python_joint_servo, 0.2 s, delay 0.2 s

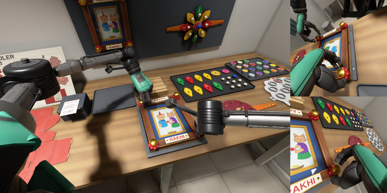R joints 109 18 -114 114 54 -78 111, 454 22 60, 0 -1 -100, 99 -11 0, 36, tips 15 21 125, 24 72 125, 6 72 125, -10 40 63, -21 39 57. L joints 89 58 -90 74 124 -87 -101, 493 298 60, 0 0 -100, 41 91 0, 35, tips 15 -21 124, 24 -72 125, 6 -71 125, -10 -40 63, -21 -39 57. Torso joints 222. Base. Head 30 35. Camera 142 44 479, 62 41 -67, 49 -87 -7
right.servo_j([1.907, 0.308, -1.981, 1.982, 0.949, -1.368, 1.940])
right.gripper.move(0.036)
right.move_thumb(0.015, 0.021, 0.125)
right.move_index(0.024, 0.072, 0.125)
right.move_middle(0.006, 0.072, 0.125)
right.move_ring(-0.010, 0.040, 0.063)
right.move_little(-0.021, 0.039, 0.057)
left.servo_j([1.555, 1.008, -1.573, 1.297, 2.163, -1.521, -1.765])
left.gripper.move(0.035)
left.move_thumb(0.015, -0.021, 0.124)
left.move_index(0.024, -0.072, 0.125)
left.move_middle(0.006, -0.071, 0.125)
left.move_ring(-0.010, -0.040, 0.063)
left.move_little(-0.021, -0.039, 0.057)
torso.move(0.222)
base.move(0.000, 0.000, 0.000)
head.move(0.522, 0.609)

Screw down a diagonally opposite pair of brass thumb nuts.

right.servo_j([2.002, 0.518, -2.122, 2.014, 1.005, -0.669, 1.068])
right.gripper.move(0.035)
right.move_index(0.025, 0.071, 0.125)
right.move_ring(-0.010, 0.040, 0.065)
right.move_little(-0.021, 0.039, 0.060)
left.servo_j([1.553, 1.313, -1.624, 1.701, 2.021, -0.918, -0.939])
left.move_thumb(0.015, -0.022, 0.124)
left.move_index(0.024, -0.072, 0.126)
left.move_ring(-0.010, -0.040, 0.065)
left.move_little(-0.021, -0.039, 0.060)
torso.move(0.226)
head.move(0.522, 0.608)
